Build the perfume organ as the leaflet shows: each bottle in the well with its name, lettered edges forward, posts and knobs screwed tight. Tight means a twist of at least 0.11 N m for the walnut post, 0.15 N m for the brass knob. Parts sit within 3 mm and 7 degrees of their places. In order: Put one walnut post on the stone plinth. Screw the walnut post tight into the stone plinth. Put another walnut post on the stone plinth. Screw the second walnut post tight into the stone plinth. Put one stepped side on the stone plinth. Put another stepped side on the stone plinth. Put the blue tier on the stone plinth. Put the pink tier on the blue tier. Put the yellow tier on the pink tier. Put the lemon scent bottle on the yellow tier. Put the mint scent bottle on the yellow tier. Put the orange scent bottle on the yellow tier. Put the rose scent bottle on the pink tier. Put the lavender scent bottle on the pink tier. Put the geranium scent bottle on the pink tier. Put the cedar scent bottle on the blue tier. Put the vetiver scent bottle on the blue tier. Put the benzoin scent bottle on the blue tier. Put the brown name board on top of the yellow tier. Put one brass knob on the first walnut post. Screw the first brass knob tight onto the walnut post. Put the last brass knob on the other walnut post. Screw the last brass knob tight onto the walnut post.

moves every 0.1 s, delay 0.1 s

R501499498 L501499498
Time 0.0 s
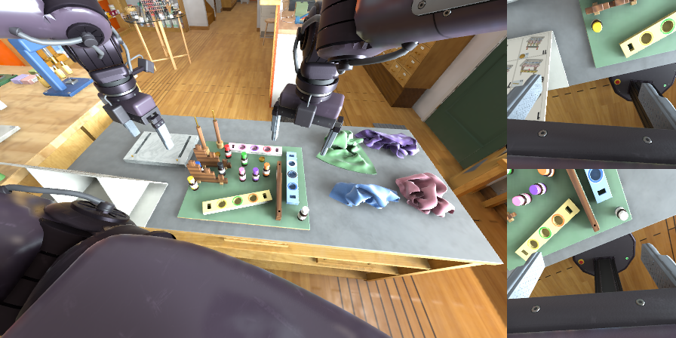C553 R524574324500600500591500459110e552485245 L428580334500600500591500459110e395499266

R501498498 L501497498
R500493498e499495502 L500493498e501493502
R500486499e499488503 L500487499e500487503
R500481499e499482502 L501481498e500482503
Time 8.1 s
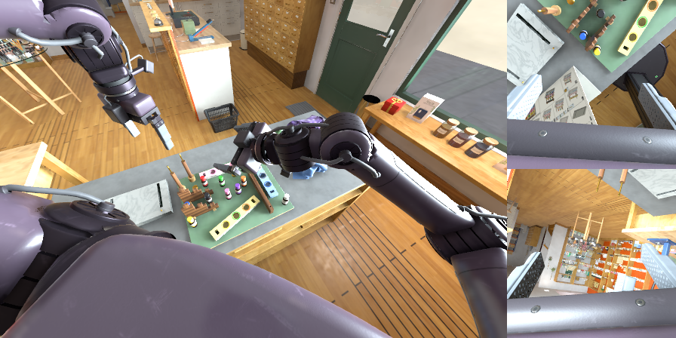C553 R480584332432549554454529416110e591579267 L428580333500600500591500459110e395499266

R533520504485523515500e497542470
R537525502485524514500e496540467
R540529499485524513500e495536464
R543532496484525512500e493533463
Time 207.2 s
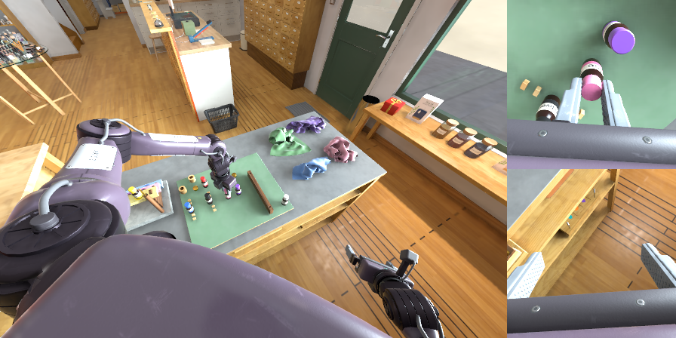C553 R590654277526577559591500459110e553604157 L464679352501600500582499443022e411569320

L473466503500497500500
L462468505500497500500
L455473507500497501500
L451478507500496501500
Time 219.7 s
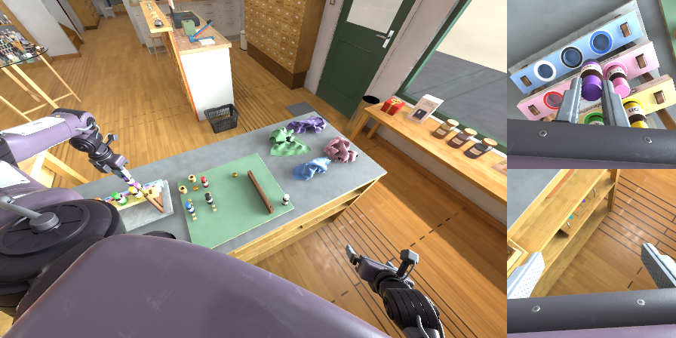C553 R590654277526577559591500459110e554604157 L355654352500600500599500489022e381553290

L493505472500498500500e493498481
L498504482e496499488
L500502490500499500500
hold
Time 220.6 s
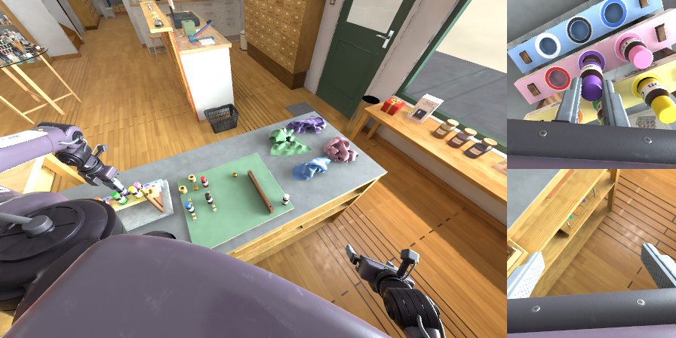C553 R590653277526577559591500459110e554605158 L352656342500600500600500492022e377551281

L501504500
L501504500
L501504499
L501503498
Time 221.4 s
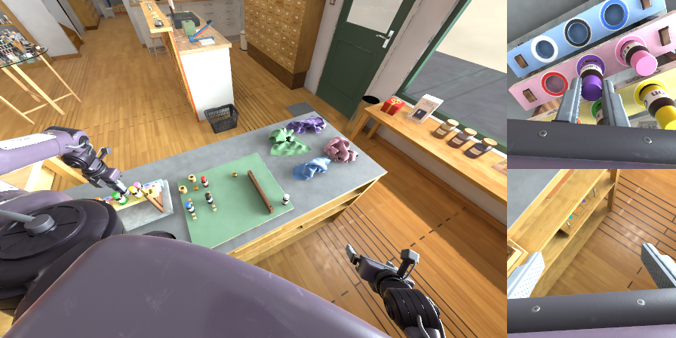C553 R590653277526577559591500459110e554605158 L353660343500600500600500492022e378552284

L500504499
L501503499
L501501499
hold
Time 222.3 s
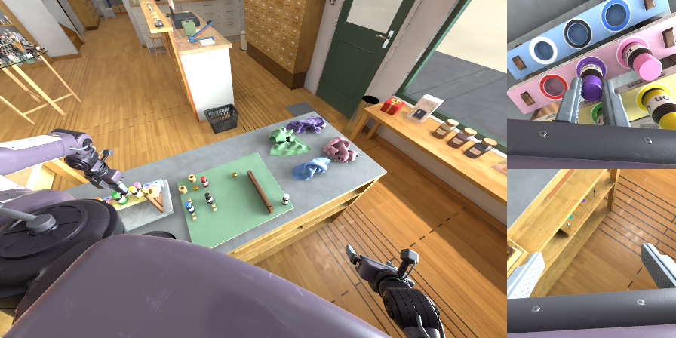C553 R590653277526577559591500459110e554605158 L352663343500600500600500493027e378552285

L500497498
L500486498
L502476498500501500504
L507474501
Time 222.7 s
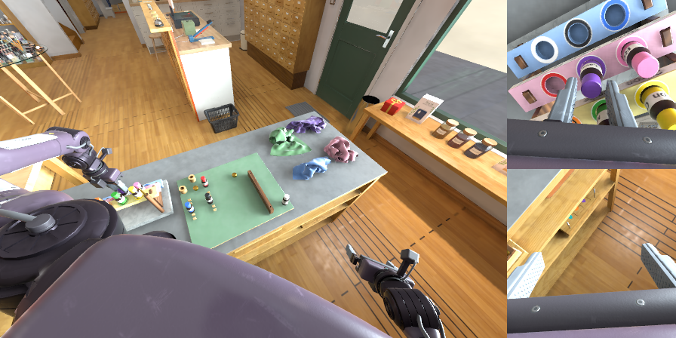C553 R590653277526577559591500459110e554605157 L353660342500600500600500492036e378552284

L514478506
L526487512
L538497517
L547503519
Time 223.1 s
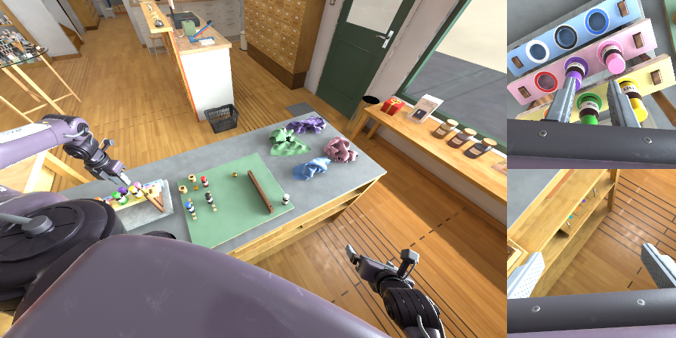C553 R590653277526577559591500459110e554605158 L361652347500600500600500492036e377550282

L550505518500499500495
L552507516
L551509514
L551510514500500500510
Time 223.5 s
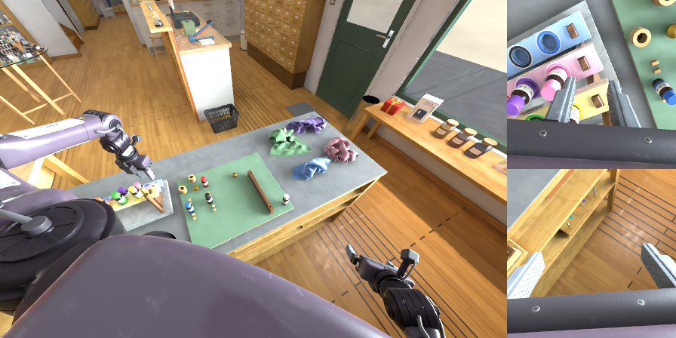C553 R590653277526577559591500459110e554605158 L383655355500600500600500492031e380552288

L551511515500500499505
L551512515e516506527
L551513514501500500500e519505528
L551513515
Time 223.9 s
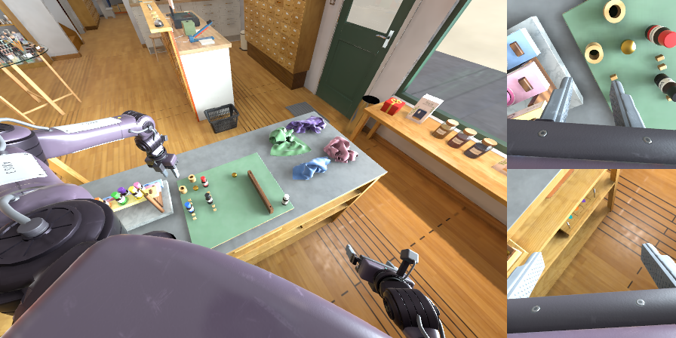C553 R590653277526577559591500459110e554605157 L406661362501600500600499492046e386556299

L549513513
L543511512
L536510510
L526507507
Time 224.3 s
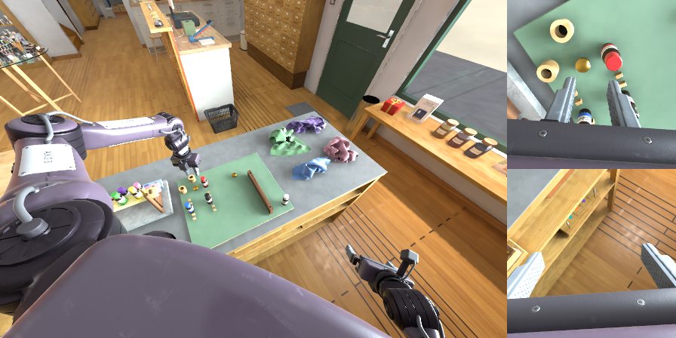C553 R590653277526577559591500459110e553604157 L425667368500600500600500493036e395559310

L518504504
L509501501
hold
L500499499
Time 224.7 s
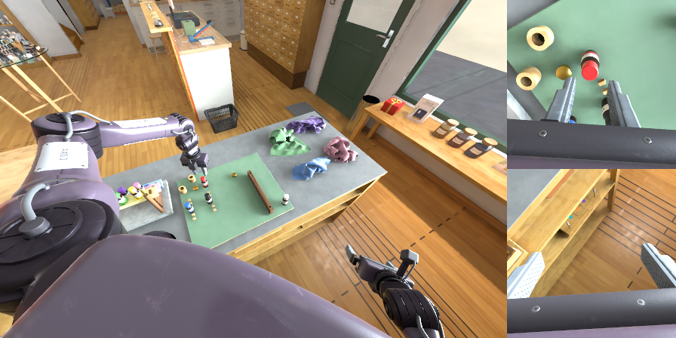C553 R590653277526577559591500459110e553604157 L432669370500600500600500492036e401562314

hold
L501500499
L500507499
L499516500499501500500
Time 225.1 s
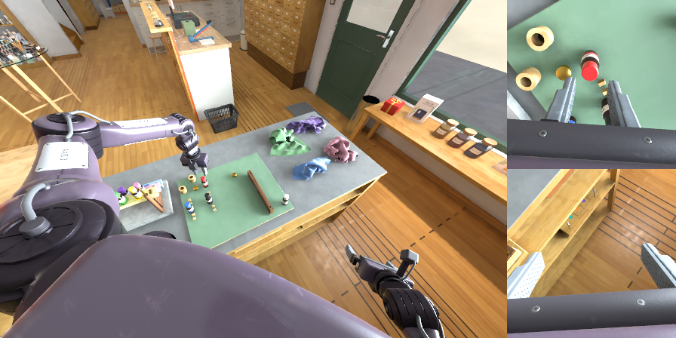C553 R590653277526577559591500459110e553604157 L432670371500600501600500492036e401562315

L499521499
L500522499
L500518499
L500512499
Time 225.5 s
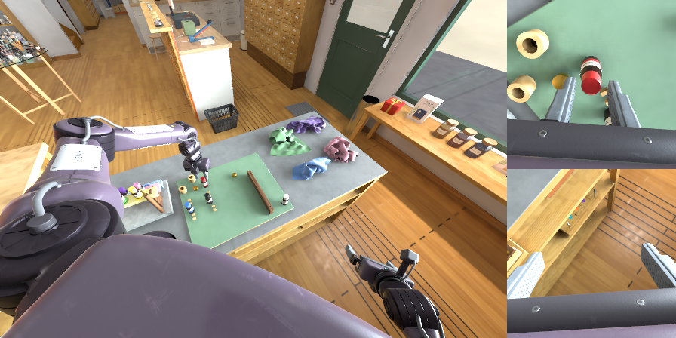C553 R590653277526577559591500459110e553604157 L431680371500600499600500492036e405566316

L500505498
hold
hold
L500499499501500500464
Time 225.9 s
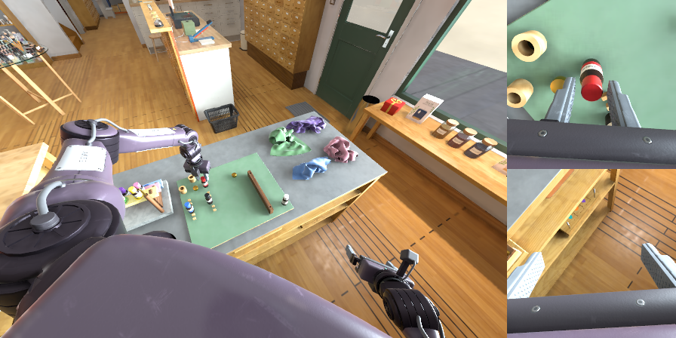C553 R590653277526577559591500459110e553604157 L431682371500600499600500492036e406568317

hold
hold
hold
hold
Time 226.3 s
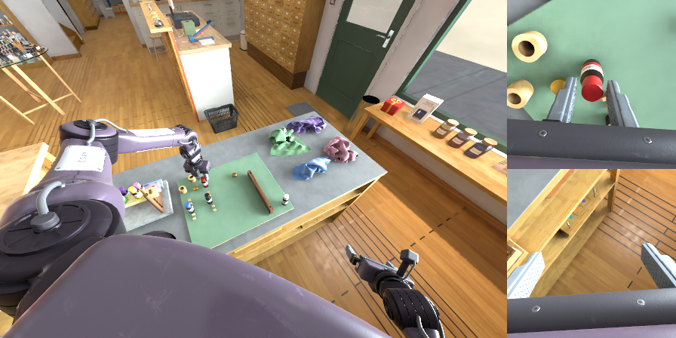C553 R590653277526577559591500459110e553604157 L431682371500600500600500491026e405568317

hold
hold
hold
L500487499
L497476498
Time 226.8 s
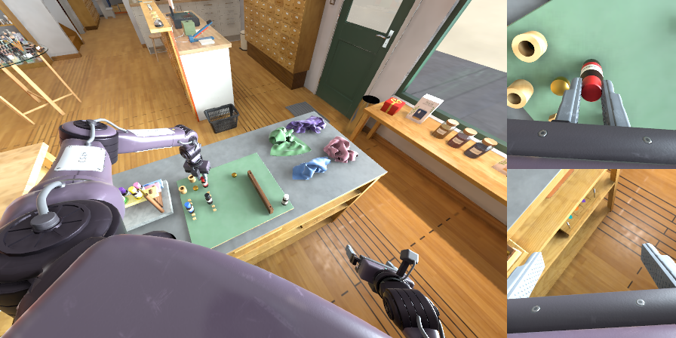C553 R590653277526577559591500459110e553604157 L431682370500600500600500491022e405568317

L487469497
L475467495
L464469494
L457474493
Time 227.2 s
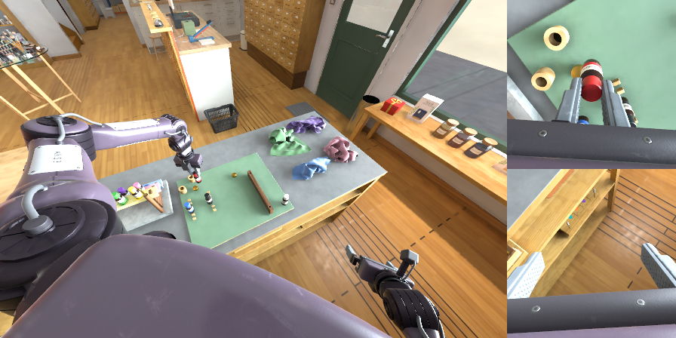C553 R590653277526577559591500459110e553604157 L423668370500600500600500491022e398562312

L454478493
L453481493
L452483493
L450486492
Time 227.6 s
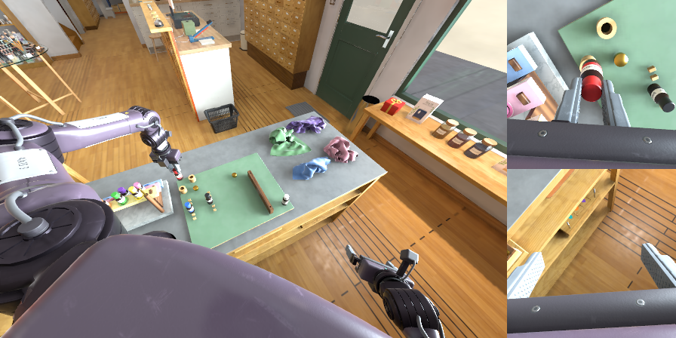C553 R590653277526577559591500459110e554604157 L403659367501600500600499491022e389557303

L450488491
L450490491
L449491490
L449492489
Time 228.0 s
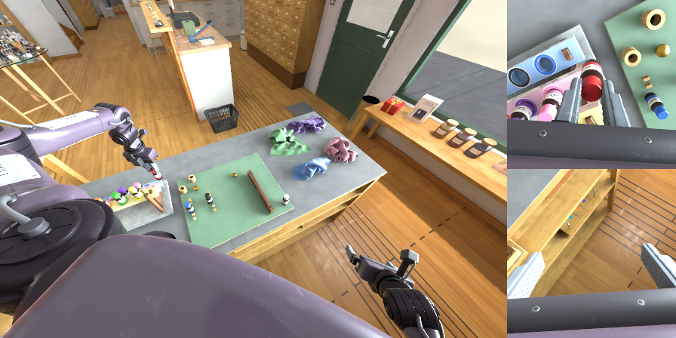C553 R590653277526577559591500459110e554604157 L380655364501600500600499491022e384555297

L450493488500499501500
L451494486
L452495482
L454497478
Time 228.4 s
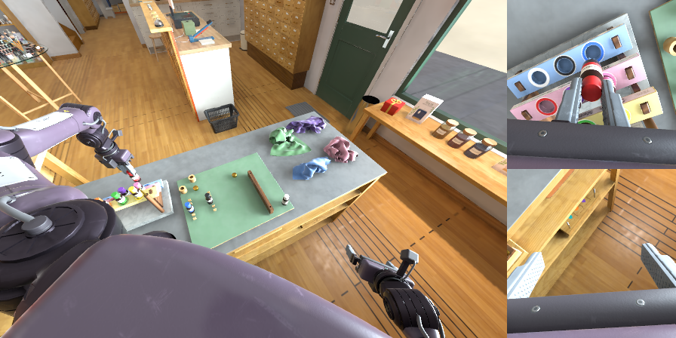C553 R590653277526577559591500459110e554605157 L357652358500600500600500492022e383555295

L460501470
L468504464
L478506463
L488507466e491495478
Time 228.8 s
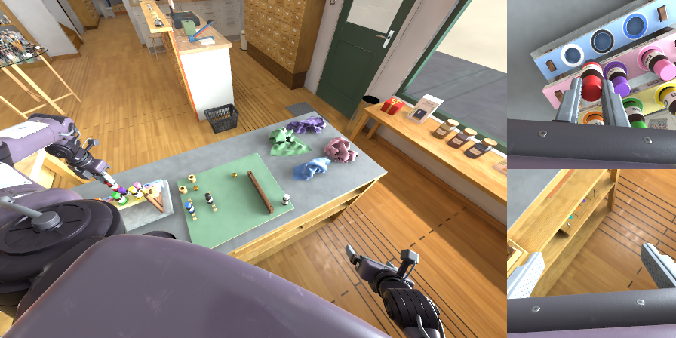C553 R590653277526577559591500459110e554605157 L341654345500600500600500492022e381553290

L495506474e493498482
L498504483
L500501491
hold
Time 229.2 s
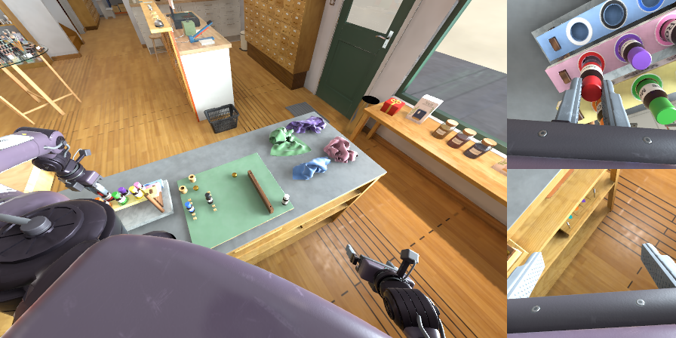C553 R590653277526577559591500459110e554605158 L338656336500600500600500492022e377552282

L501499499
hold
hold
L501501499
L501503499
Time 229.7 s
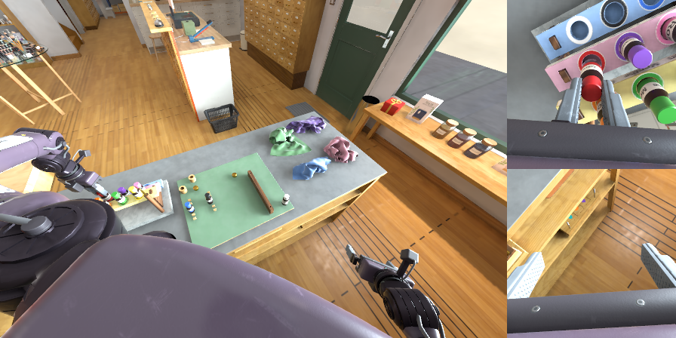C553 R590653277526577559591500459110e554605158 L338657335500600500600500492022e377551281

L500504500501500500500
L500503500
L501503499
L501504499
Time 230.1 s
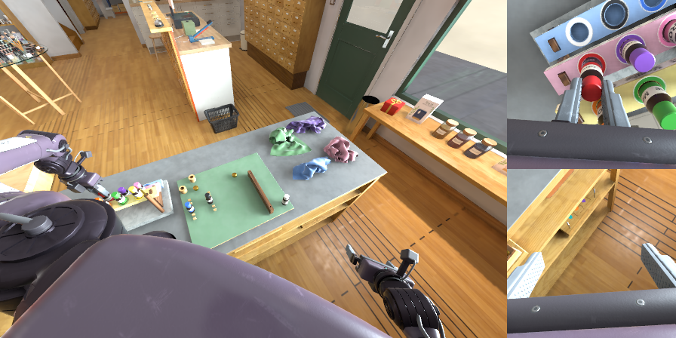C553 R590653277526577559591500459110e554605158 L338659336500600501600500492022e378552282

L501504499
L501504499
L500504499
L500503498
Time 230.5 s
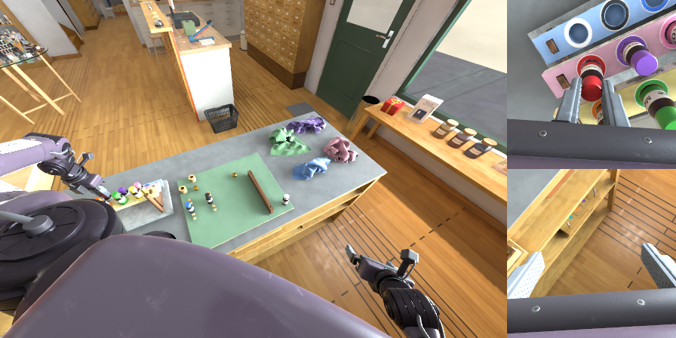C553 R590653277526577559591500459110e554605158 L339661336500600501600500492022e378552283

L501503498
L501504499
hold
L501499499
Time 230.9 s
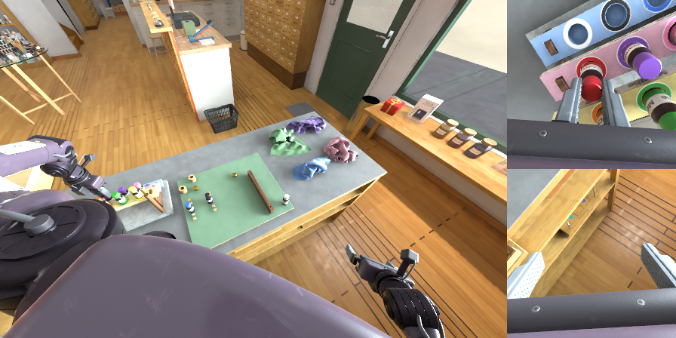C553 R590653277526577559591500459110e554605158 L338663336500600501600500492022e378553285

hold
L500499499
hold
hold
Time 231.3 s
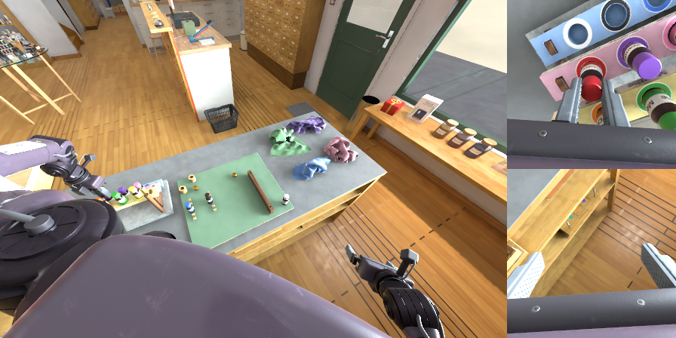C553 R590653277526577559591500459110e554605158 L338663336500600501600500492022e378553285

hold
L501499499500500500510
hold
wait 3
L500499498
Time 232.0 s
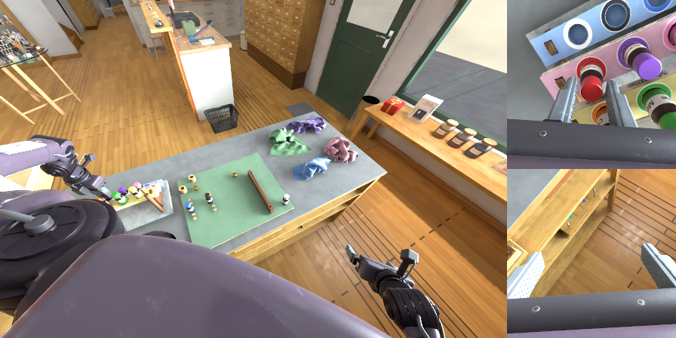C553 R590653277526577559591500459110e554605158 L338663336500600500600500492032e378553285

L500497498
L500488498
L502479499500500500504
L506476502
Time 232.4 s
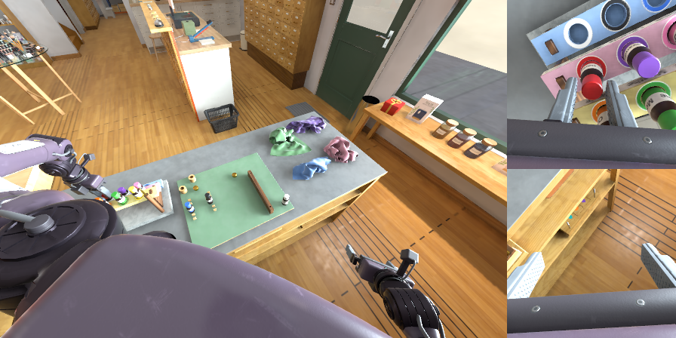C553 R590653277526577559591500459110e554605158 L338661336500600500600500492032e378552283

L512478506
L523485512
L534492517
L542498519
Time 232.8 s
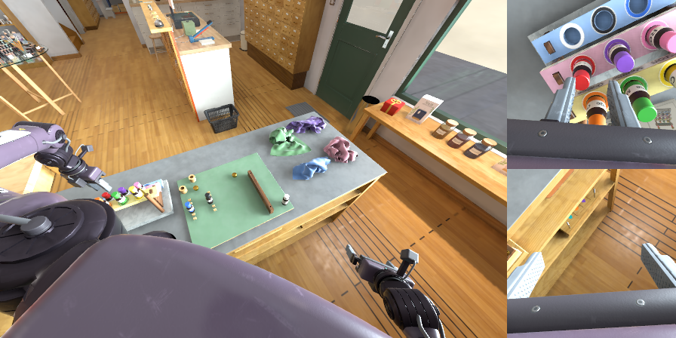C553 R590653277526577559591500459110e554605158 L344653339500600501600500492036e377551280

L546501518
L549502515
L550503509
L550505502
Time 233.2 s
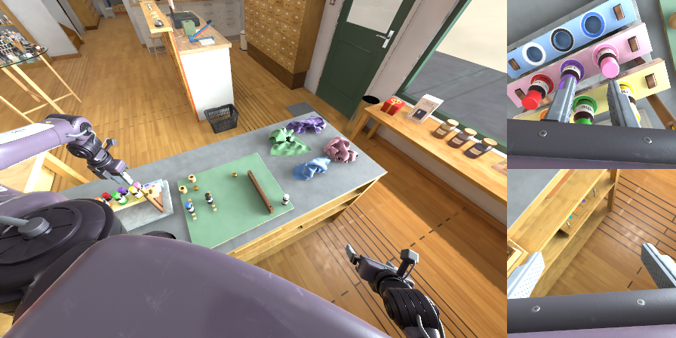C553 R590653277526577559591500459110e554605158 L363653347500600500600500492036e377551282

L549506497
L549508492
L549510489
L547512486
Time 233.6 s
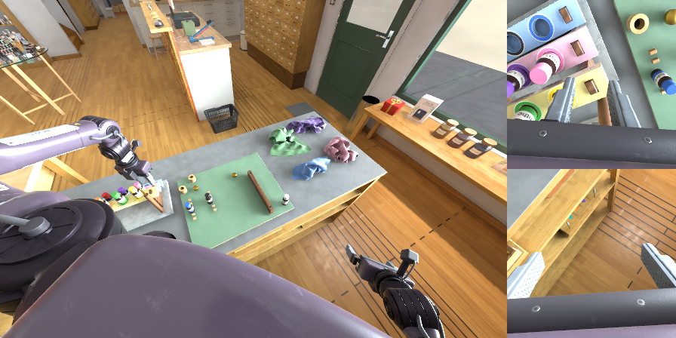C553 R590653277526577559591500459110e554605158 L385656347500600501600500492036e377551283

L546514484
L545516482
L542516481
L536514482
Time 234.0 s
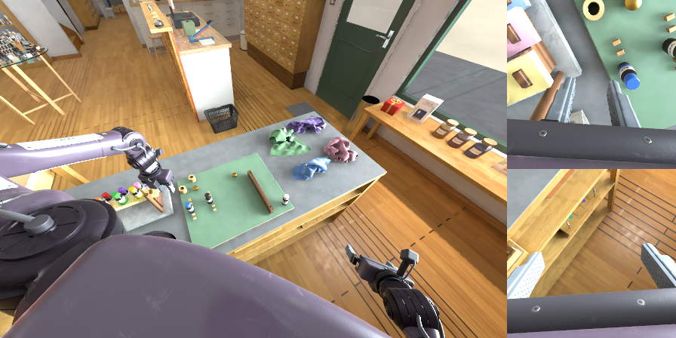C553 R590653277526577559591500459110e554605158 L406663341500600500600500492036e379552286

L529512484
L521509488
L513506492
L507502495
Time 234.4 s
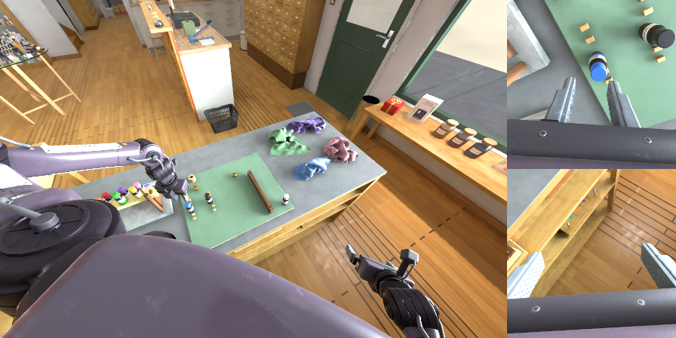C553 R590653277526577559591500459110e553605158 L419668335500600501600500492036e380554290

hold
hold
L500499499
L500501499
L500508500
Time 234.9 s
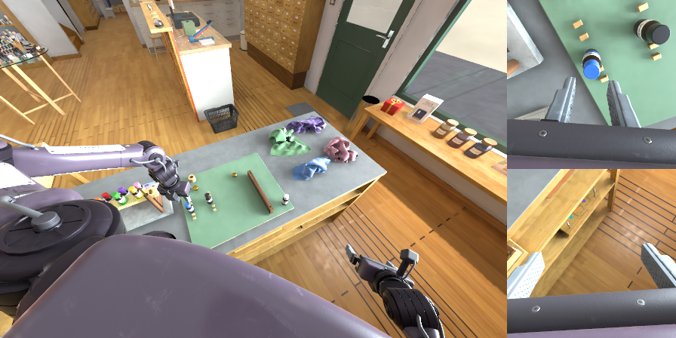C553 R590653277526577559591500459110e554605158 L420669334500600500600500492036e381554290

L501515501
L501521500
L500522500
L500518499500500500500
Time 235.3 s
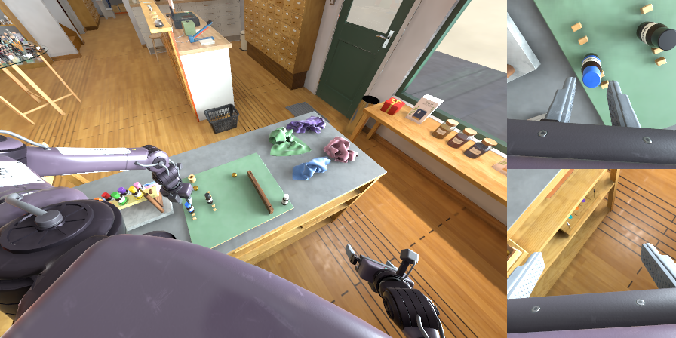C553 R590653277526577559591500459110e554605158 L420676334500600500600500492036e383556294

L501512499e506503511
L501506499
L501500500
hold
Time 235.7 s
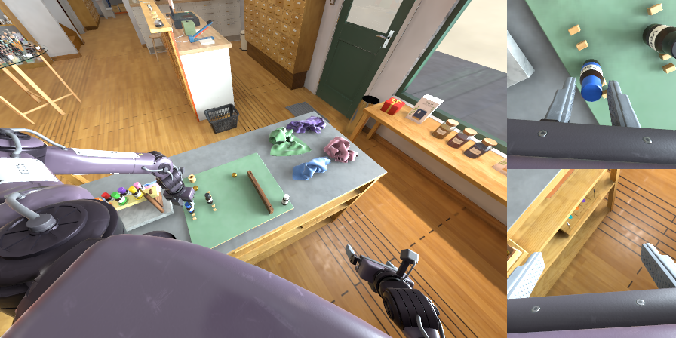C553 R590653277526577559591500459110e554605157 L421682335500600500600500492036e385558298

L500499498500500500464
L500499499
hold
hold
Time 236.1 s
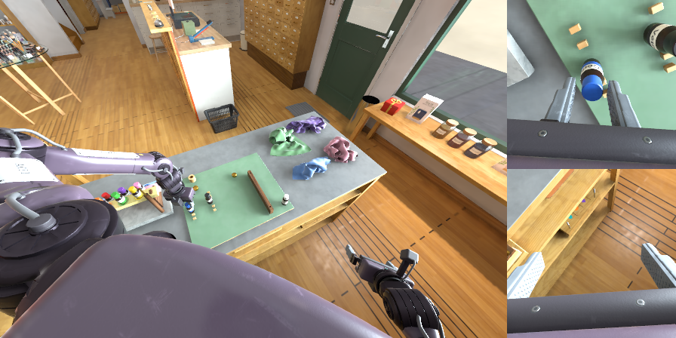C553 R590653277526577559591500459110e554605158 L420682334500600500600500492036e385558298

hold
hold
hold
hold
L500487499
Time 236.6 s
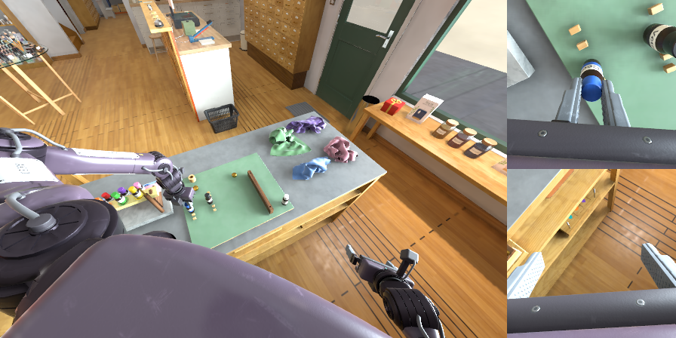C553 R590653277526577559591500459110e554605157 L420682335500600500600500492022e385558298

L498475501
L489468508
L480466515
L472468522
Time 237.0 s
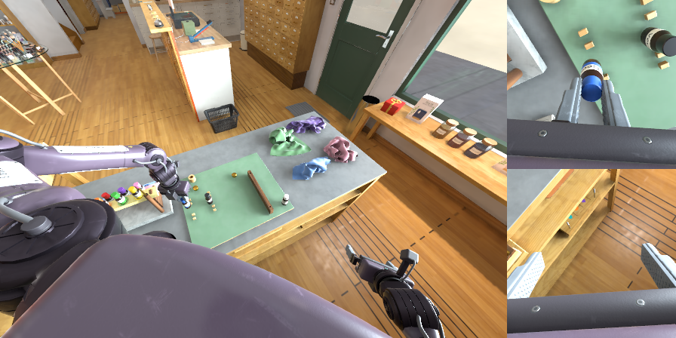C553 R590653277526577559591500459110e553604158 L417671337500600500600500492022e382555293

L466472527
L462477530
L461480530
L459482528
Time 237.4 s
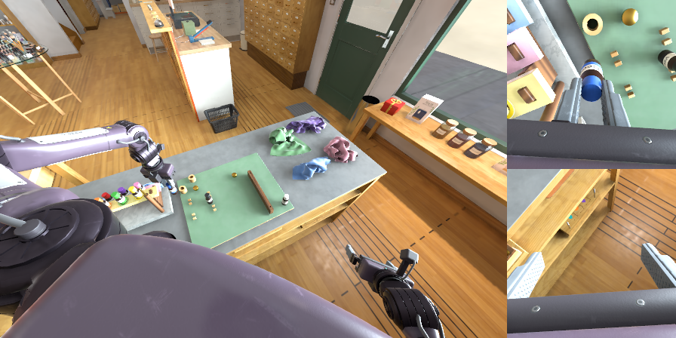C553 R590653277526577559591500459110e554605158 L401660350501600500600499492022e380553289

L457485526
L454490523
L453495519
L455503511
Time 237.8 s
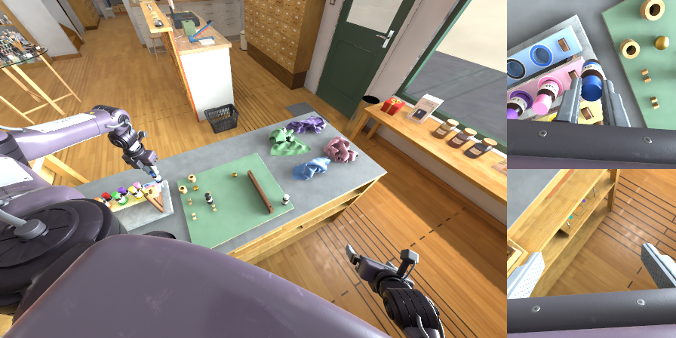C553 R590653277526577559591500459110e554605157 L381655361501600500600499492022e382554294

L460511504
L467518495501500501500
L474521490
L483518489
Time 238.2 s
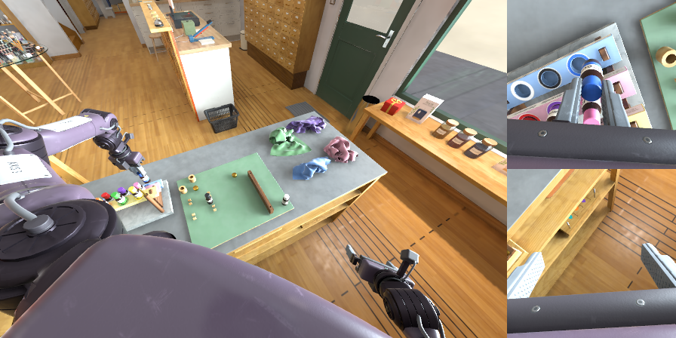C553 R590653277526577559591500459110e554604157 L365661362500600500600500492022e386557299

L491512491
L496506494
hold
hold
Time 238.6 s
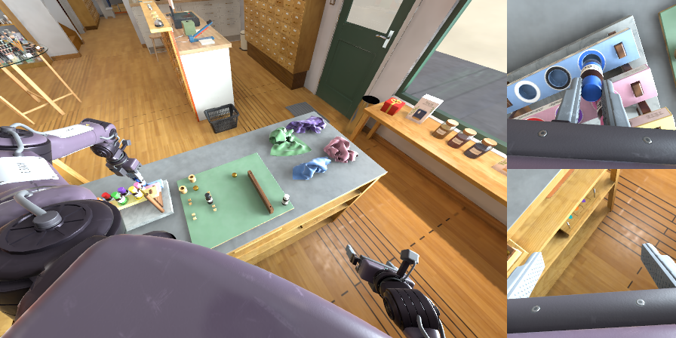C553 R590653277526577559591500459110e554604157 L361666360500600500600500492022e387559299

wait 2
L500499499
L500501499
L501503499
L501504500
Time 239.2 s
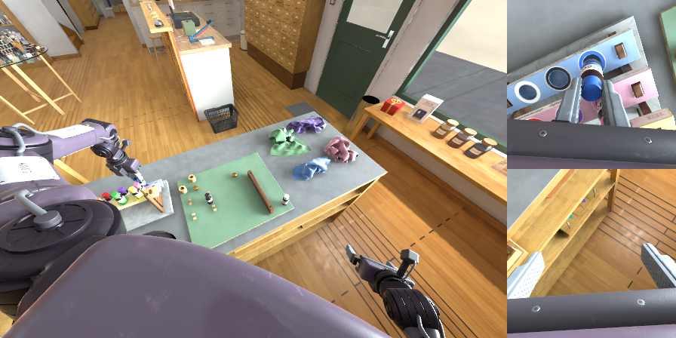C553 R590653277526577559591500459110e554605157 L361667360500600500600500492022e387559300

L501504500
L501504499
L501504499
L500504499
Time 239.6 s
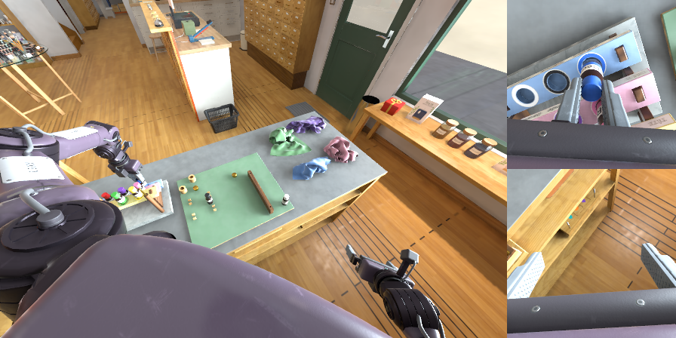C553 R590653277526577559591500459110e554605157 L361669360500600500600500492022e388560301

L500504499
L501504499
L501504498
L501503498
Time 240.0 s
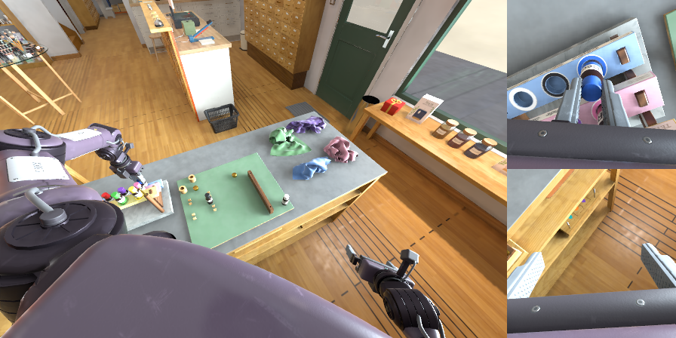C553 R590653277526577559591500459110e554605157 L361672360500600500600500492022e389562302

L501503499e503501505
Le503499504
L501499499
hold
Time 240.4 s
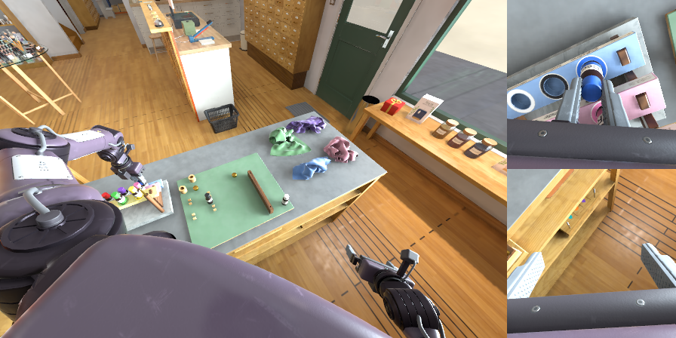C553 R590653277526577559591500459110e554605158 L361673360500600500600500492022e389562303

hold
hold
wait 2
L500499499500500500510
hold
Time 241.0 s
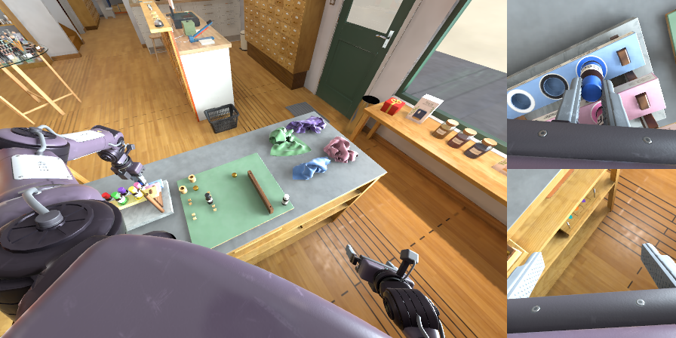C553 R590653277526577559591500459110e554605157 L361673360500600500600500492022e390562303

hold
hold
L501497498
L501488498
